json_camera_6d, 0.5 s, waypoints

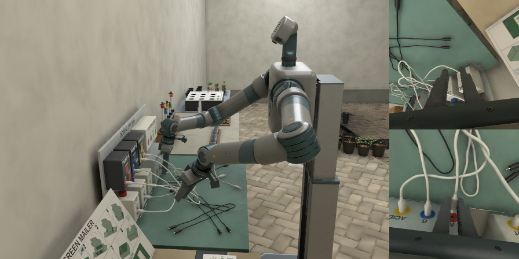R -162 224 1985, -13 93 33, -12 32 -94, 13. L -52 260 1435, -41 67 62, -66 25 -71, 25. Base. Camera 887, -3 -95 -31
{"right": {"position": [-0.162, 0.224, 1.985], "rotation": [0.984, 0.166, -0.069, -0.119, 0.318, -0.941], "gripper": 0.013}, "left": {"position": [-0.052, 0.260, 1.435], "rotation": [0.629, 0.700, -0.338, -0.661, 0.252, -0.706], "gripper": 0.025}, "base": [0.000, 0.000, 0.000]}

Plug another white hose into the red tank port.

{"right": {"position": [-0.179, 0.223, 1.984], "rotation": [0.984, 0.166, -0.069, -0.119, 0.318, -0.941], "gripper": 0.000}, "left": {"position": [-0.052, 0.260, 1.435], "rotation": [0.629, 0.700, -0.339, -0.661, 0.252, -0.707], "gripper": 0.025}, "base": [0.000, 0.000, 0.000]}
